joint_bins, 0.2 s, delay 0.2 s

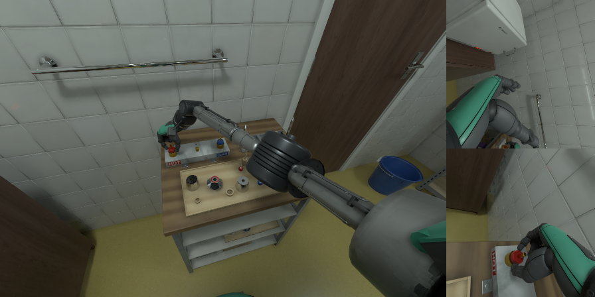R joints 71 -1 -53 31 68 -54 -38, 662 26 69, 1 0 -100, 56 83 0, 18, tips 14 24 125, 17 69 125, 6 45 70, -9 41 62, -21 40 56. L joints -15 16 95 141 97 -79 94, 245 471 440, 85 -50 17, -53 -75 41, 96, tips 15 12 123, 21 -106 124, 4 -106 125, -13 -107 122, -28 -104 102. Torso joints 271. Base. Head -16 38. Camera 125 -23 549, 69 -22 -69, -27 -96 3

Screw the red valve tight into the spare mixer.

128 128 128 128 128 128 128 2 131 133 127 126 124 127 128 128 128 128 128 128 128 128 128 128 128 128 128 128 128 128 255 128 128 128 128 128 128 128 128 128 128 128 128 128 128 128 128 128 128 128 128 128
